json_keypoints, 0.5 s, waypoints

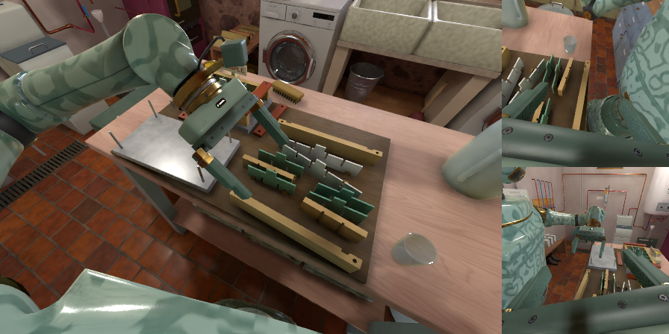R 327 -225 341, 4 99 -13, 97 -1 25, 110. L 348 41 208, -25 -75 -62, -94 33 -2, 110. Base. Camera 155 16 460, 58 13 -81, 22 -97 0
{"right": {"points": [322.1, -343.7, 357.2, 264.5, -224.3, 324.6, 390.3, -225.5, 357.5]}, "left": {"points": [377.4, 130.5, 282.1, 286.5, 62.2, 206.6, 409.4, 19.7, 209.0]}, "base": [0.0, 0.0, 0.000]}

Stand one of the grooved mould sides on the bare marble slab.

{"right": {"points": [322.0, -343.6, 357.5, 264.4, -224.2, 324.8, 390.2, -225.4, 357.8]}, "left": {"points": [374.6, 125.7, 230.9, 282.7, 60.3, 154.1, 405.3, 17.1, 154.1]}, "base": [0.1, 0.0, 0.000]}
